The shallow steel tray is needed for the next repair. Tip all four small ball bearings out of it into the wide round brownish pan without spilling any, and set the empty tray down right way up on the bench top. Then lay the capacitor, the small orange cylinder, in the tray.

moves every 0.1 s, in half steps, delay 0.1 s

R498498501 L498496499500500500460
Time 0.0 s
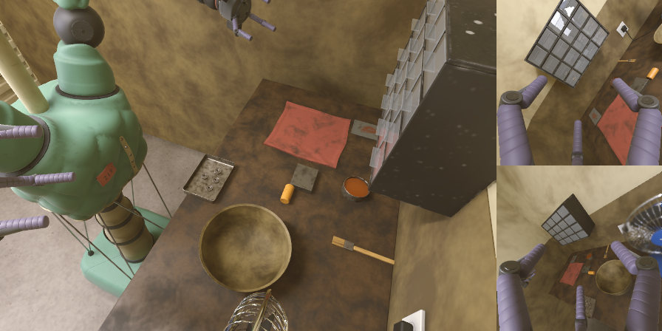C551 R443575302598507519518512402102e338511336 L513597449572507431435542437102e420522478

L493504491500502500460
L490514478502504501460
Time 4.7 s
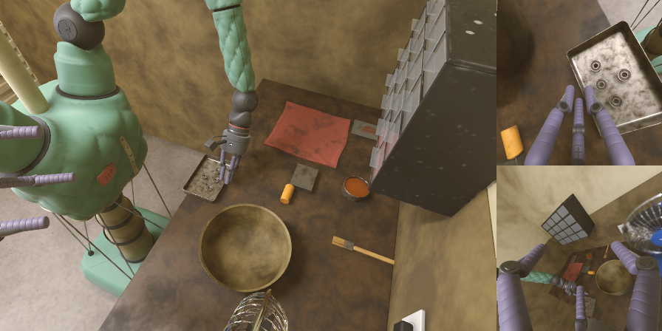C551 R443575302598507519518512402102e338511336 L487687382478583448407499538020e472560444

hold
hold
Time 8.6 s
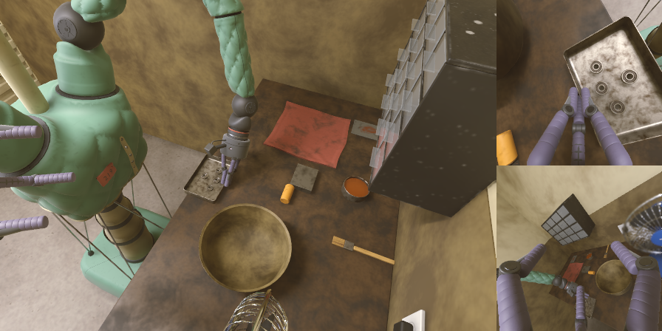C551 R443575302598507519518512402102e338511336 L486689382478582448407499538007e473561444

L498474501
L498456501
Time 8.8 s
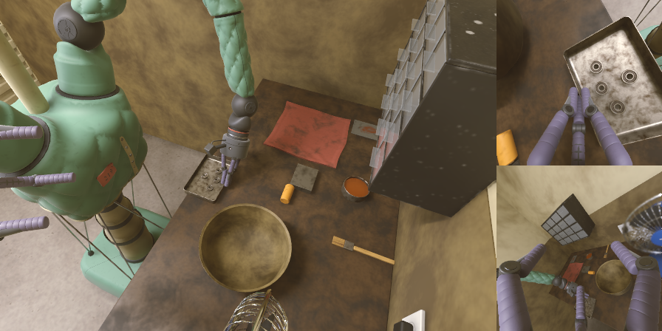C551 R443575301598507519518512402102e338511336 L486688382478583448407499538007e472560444

L498438501
L498428501
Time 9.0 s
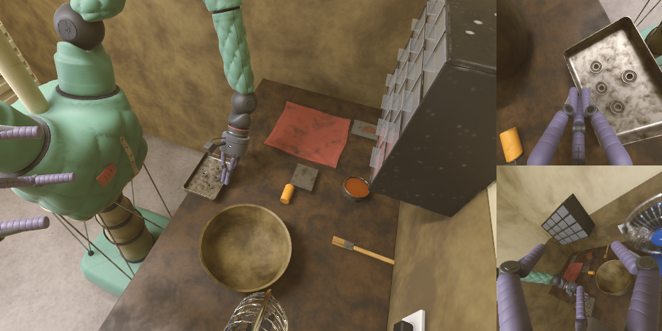C551 R443575302598507519518512402102e338511336 L486684382479583448407500538007e471556444

L498432501
L499444502
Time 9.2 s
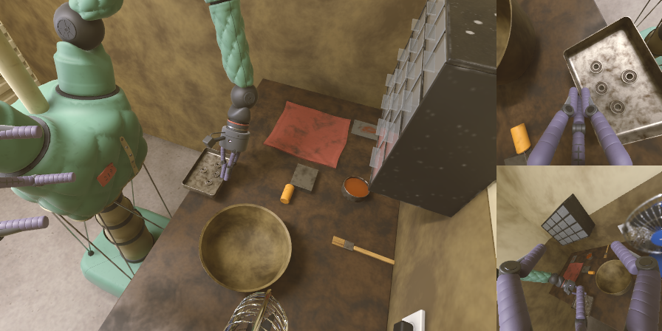C551 R443575302598507519518512402102e338511336 L486678382479583448407500537007e468552445

L498464501
hold
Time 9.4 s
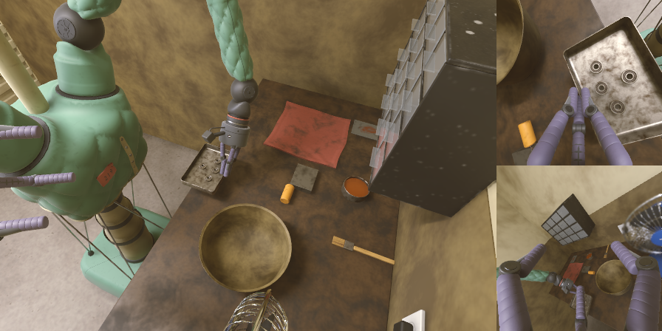C551 R443575302598507519518512402102e338511336 L486675382479583448407500538007e467549445

L498490501
hold
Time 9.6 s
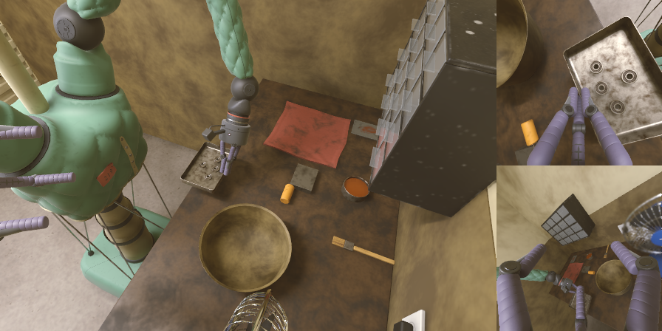C551 R443575302598507519518512402102e338511336 L486674382478583448407500538007e467549445

hold
hold
L501480498499502498500
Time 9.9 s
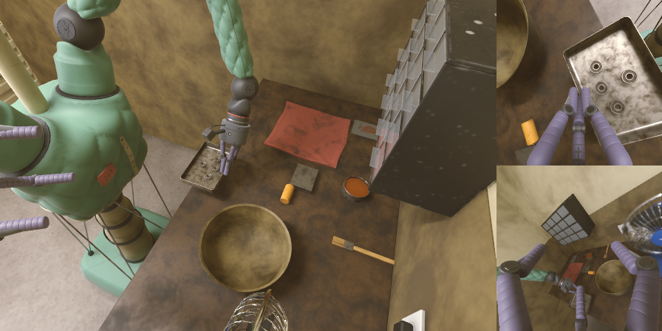C551 R443575302598507519518512402102e338511336 L486674382479583448407500538007e466549446

L505464488501504496500
L509444473499512488500
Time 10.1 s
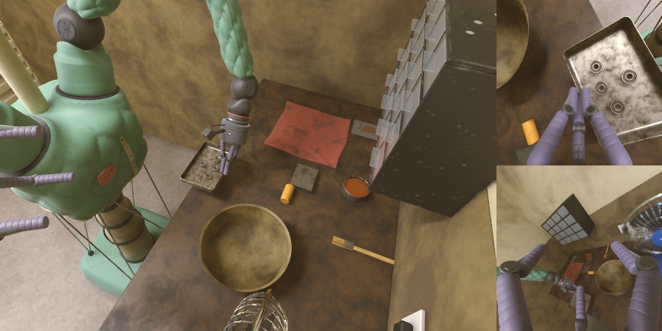C551 R443575302598507519518512402102e338511336 L487672381479583448408501538007e466547445

L512434455497520480500
L520422436494526472500
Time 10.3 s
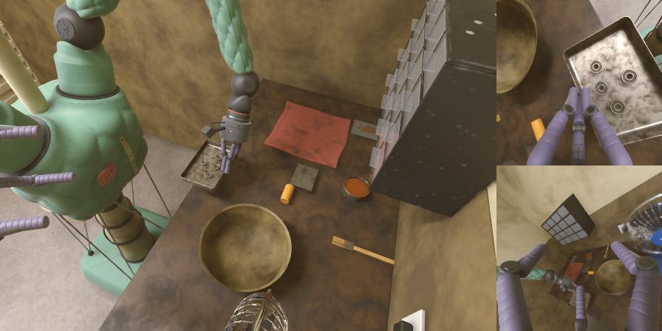C551 R443575302598507519518512402102e338511336 L488667378481584449410505543007e464544444

L529416419492528465500
L540412406489526461500
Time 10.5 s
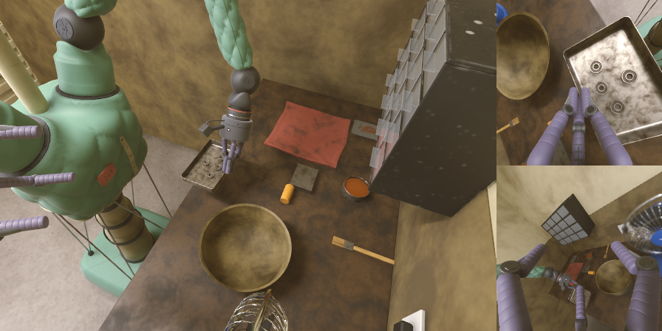C551 R443575302598507519518512402102e338511336 L490661372484585449414514549007e461540441

L548412397487520460500
L555416393487512460500
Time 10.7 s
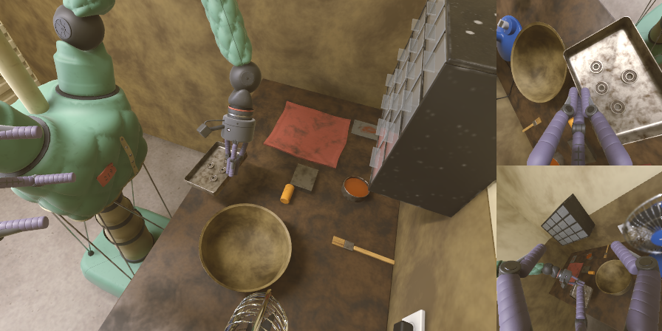C551 R443575301598507519518512402102e338511336 L494654364490584447420525554007e458537437

L561422392486506458500
L566432394486496456500
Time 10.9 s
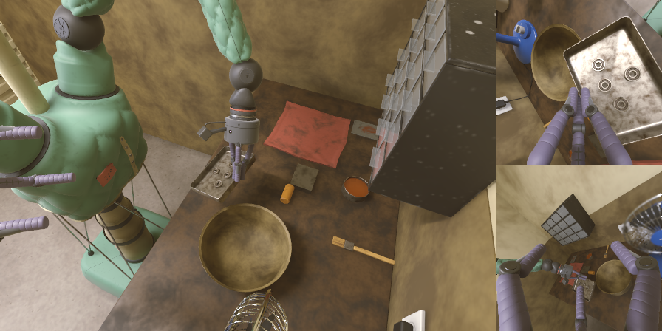C551 R443575301598507519518512402102e338511336 L499648355498583444425536555007e457535434

L569440398484488457500
L567450407486480456500
